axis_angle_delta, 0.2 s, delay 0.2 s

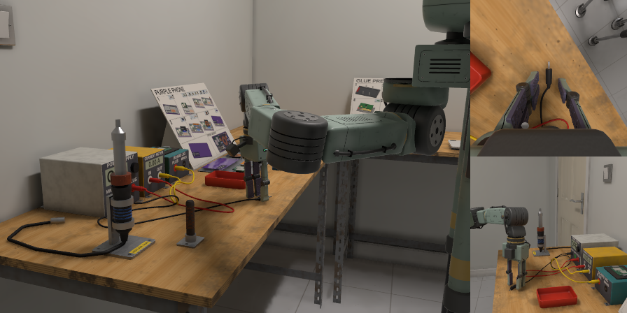R 580 16 784, -4 -6 -100, -83 55 0, 35. Base. Camera 156 1048 1121, 42 -88 -21, -90 -43 0

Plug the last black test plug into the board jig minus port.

position: 0.0 0.0 -0.3; rotation: 0.48 -0.79 -0.37 0.1; gripper: 2.1
base: 0.0 0.0 0.0
